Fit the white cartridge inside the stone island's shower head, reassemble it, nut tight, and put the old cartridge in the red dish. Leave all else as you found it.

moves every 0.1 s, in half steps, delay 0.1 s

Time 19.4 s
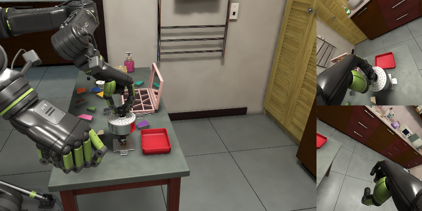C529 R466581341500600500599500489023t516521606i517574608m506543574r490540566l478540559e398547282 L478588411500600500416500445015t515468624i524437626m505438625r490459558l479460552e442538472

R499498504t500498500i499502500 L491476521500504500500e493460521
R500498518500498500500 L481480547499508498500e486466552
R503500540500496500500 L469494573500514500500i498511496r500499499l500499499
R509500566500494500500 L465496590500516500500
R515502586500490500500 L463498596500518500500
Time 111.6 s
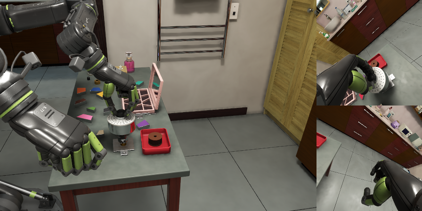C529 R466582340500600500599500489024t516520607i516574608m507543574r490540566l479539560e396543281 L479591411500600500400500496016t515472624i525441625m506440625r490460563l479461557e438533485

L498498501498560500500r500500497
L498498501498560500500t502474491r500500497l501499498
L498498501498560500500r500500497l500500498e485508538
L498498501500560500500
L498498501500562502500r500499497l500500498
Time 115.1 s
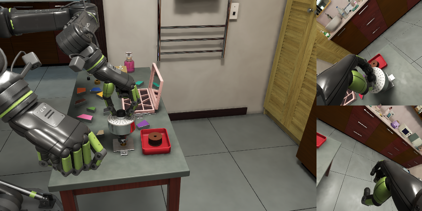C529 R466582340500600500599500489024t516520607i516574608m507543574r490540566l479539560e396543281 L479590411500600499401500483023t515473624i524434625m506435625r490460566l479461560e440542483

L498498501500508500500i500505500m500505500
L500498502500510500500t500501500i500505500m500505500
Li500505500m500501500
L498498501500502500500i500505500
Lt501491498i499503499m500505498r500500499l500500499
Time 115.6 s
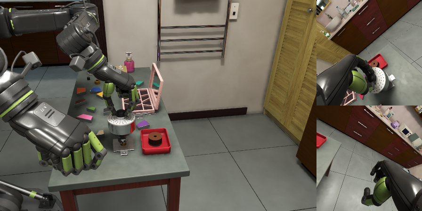C529 R466582340500600500599500489024t516520607i516574608m507543574r490540566l479539560e396543281 L479590411500600500401500488020t515475625i524441626m506439626r490460566l479461560e439542484

L496500501500502500500t502481495i498508497m500510496r500500497l500500497
L498500501500520500500t503475492i497511495m499513494
L498498501500544500500t502479494i498510496m499512495r500500497l501500497
L496498501500558500500r500500497e486500544
Re500502500 L498498501500562502500t500482494m500510495r500500497l501499498
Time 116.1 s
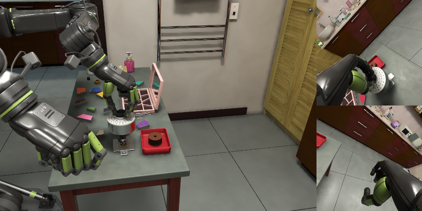C529 R466582340500600500599500489024t516520607i516574608m507543574r490540566l479539560e396543281 L479591411500600500400500509016t516472624i523441625m506440625r490460563l479461556e438543488

Re500506500 L498498501498562501500t499479493i498511496m500512494r500500497l500500498e482502541
L496498501498560500500m500511495r500500497l500500498
L496498499498560500500l500500498
L496498499498562501500t497477492i498514495m500512494r500499497l500499498
L496498499498562501500t496474490i498515494m500513493l500499498
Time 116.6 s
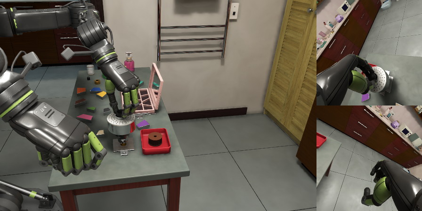C529 R466582340500600500599500489024t516520607i516574608m507543574r490540566l479539560e396543281 L479591411500600500424500565016t520471624i524439626m505442625r490460558l479460553e433544499

L498498501500500500500t494475490i497516494m500512494
Lt492475490r499499499l500499499
hold
hold
Lt494475491r500498499
Rt500499500i500501500 Lt496477492i497515495r500499500
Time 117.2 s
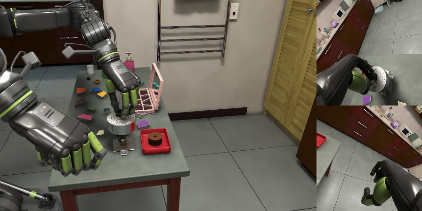C529 R466582340500600500599500489024t516520607i516574608m507543574r490540566l479539560e396543281 L479591411501600500424500565015t518471624i524439626m505442625r490457556l478458551e433544499

Rt499491507i499511510 Lt497488497i499507498m500506498
Rt499487514i499515517 L498496501t500500499i500499500m500499500r500501500
Rt499487515i499511513 L498494501t500502500i500497500m500497500r500501500
Ri500504505 Lt500504500i500496500m500495500
Rt500497503 L500484502t498511500i500488499m500485500r500501502l500501502
L500468502t497516500i499482499m500480500r500501504l500501503
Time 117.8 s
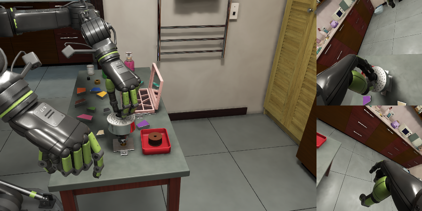C529 R466582340500600500599500489046t515505623i515589624m507543574r490540566l479539560e396543281 L479590411500600500424500565021t519474624i525436626m505439625r490458556l478458551e433544499

L492454519500492500500t497510500i499489500m501488500l500501503
L479444544500478500500t498515500i499485500m501484500r500501506l501501505
L473440562500470500500t499509500l501501504
L472440565500468500500r500500504l500500503
L475450554500472502500r500500502l500500502
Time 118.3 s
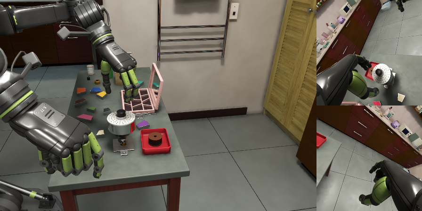C529 R466582340500600500599500489047t515504623i515589624m507543574r490540566l479539560e396543281 L475577421500600500415500552068t515495624i524412625m506412626r490460564l479460557e428536507

L481464539500480502500r500500502
L489480522502490500500
L496490509502496500500
Ll501501501
hold
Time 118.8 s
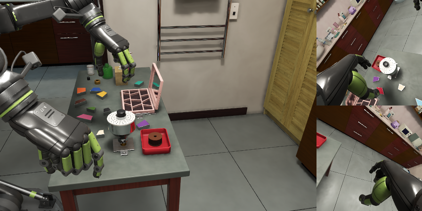C529 R466582340500600500599500489047t515504623i515589624m507543574r490540566l479539560e396543281 L472570428500600500409500540070t515496624i523411625m506411626r490460566l478460559e425534510

hold
hold
hold
R498496501
L498498501
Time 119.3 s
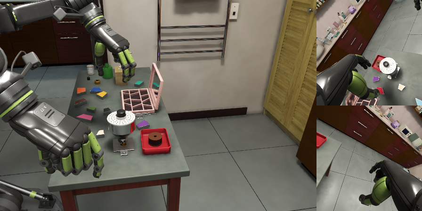C529 R466582340500600500599500489047t515504623i515589624m507543574r490540566l479539560e396543281 L472570428500600500409499540070t515496624i523411625m506411626r490460566l479461560e425534510

R498496501
hold
hold
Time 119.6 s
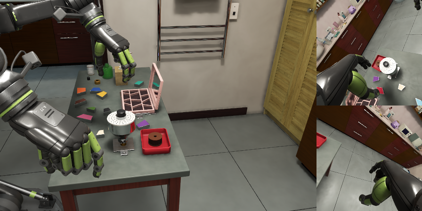C529 R466582340500600500599500489047t515504623i515589624m507543574r490540566l479539560e396543281 L472570428500600500409499540070t515496624i523411625m506411626r490460566l479461560e425534510

R498498501
done
